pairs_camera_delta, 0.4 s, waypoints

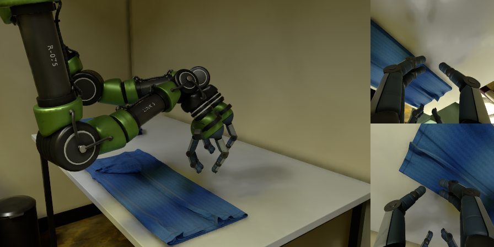R 61 121 947, 1 97 24, -96 -5 28, 25, tips 0 -22 145, 12 21 147, -12 21 146. L 109 82 1105, 1 97 24, 96 6 -28, 26, tips 0 22 146, 12 -21 146, -12 -21 146. Base. Camera 475, -1 -97 -24

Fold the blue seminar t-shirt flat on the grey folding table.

R: position x=+1 y=+0 z=+0 thumb thumb_x=+0 thumb_y=+0 thumb_z=+0 index index_x=+0 index_y=-1 index_z=-1 middle middle_x=+0 middle_y=+1 middle_z=+0 | L: position x=+1 y=+0 z=-1 rotation rx=-0.1 ry=-0.2 rz=-0.4 grip=-1 thumb thumb_x=+0 thumb_y=+0 thumb_z=+0 index index_x=+0 index_y=+0 index_z=+0 middle middle_x=+0 middle_y=+0 middle_z=+0 | base forward=+1 left=+10 turn_left=-1.9
